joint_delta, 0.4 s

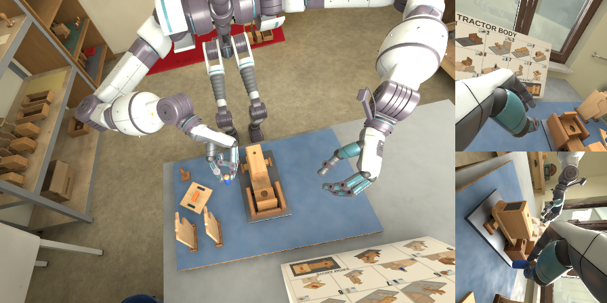R joints 100 53 -57 124 50 -53 -23, 773 -104 136, 77 -7 -64, 17 98 9, 0, tips 22 42 153, 25 72 155, 8 55 79. L joints 140 59 -108 99 110 -24 48, 854 171 151, 0 -77 -64, -100 -1 0, 23, tips 21 -36 153, 30 -80 155, 6 -80 155. Torso joints 270. Base. Camera 1094 -40 771, -54 -6 -84, 15 97 -17

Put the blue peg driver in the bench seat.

R548413483419568505415499t501509497i501490497m500500500 L500500500500500500500499t500500500i500501500m500500500 B500500500
